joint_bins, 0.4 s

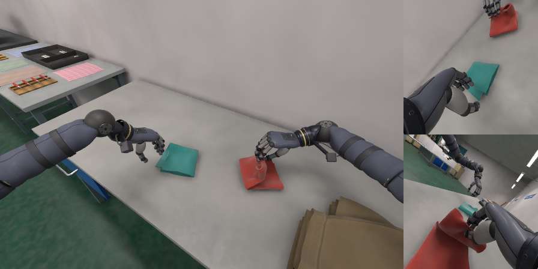R joints 59 50 -67 68 141 -73 -92, 553 -219 895, 0 50 -87, 0 87 50, 6, tips 16 34 124, 22 55 126, 4 54 127, -13 48 122, -28 49 109. L joints 62 52 -65 102 76 -58 -3, 557 178 908, 0 -1 -100, -67 74 -1, 42, tips 15 -18 124, 21 -75 126, 4 -75 126, -13 -76 122, -27 -78 109. Torso joints 670. Base. Head 0 42. Camera 134 0 1388, 74 0 -67, 0 -100 0

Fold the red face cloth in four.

108 118 150 96 135 102 104 0 128 128 128 128 128 128 128 128 128 128 128 128 128 128 128 128 128 128 128 128 128 128 112 128 128 128 128 128 128 128 128 128 128 128 128 128 128 128 128 128 128 128 128 128
